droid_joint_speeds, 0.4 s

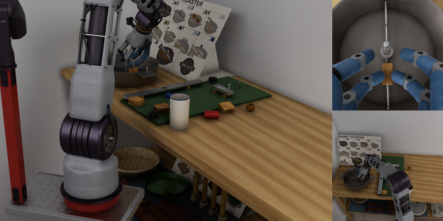R joints 4 13 106 33 50 12, 872 65 76, 29 39 -87, 82 -57 2, 34, tips 18 -25 146, 18 25 147, -18 13 145, -18 -13 145. Torso joints 173. Camera -901 -531 656, 89 23 -38, 26 -97 2

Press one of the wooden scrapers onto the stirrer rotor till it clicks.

[0.00, 0.01, 0.01, 0.01, -0.02, -0.01, 0.73, 0.000, -0.003, 0.000, 0.000, 0.000, 0.000, 0.000, 0.000, 0.000, 0.000, 0.000, 0.000, 0.000]
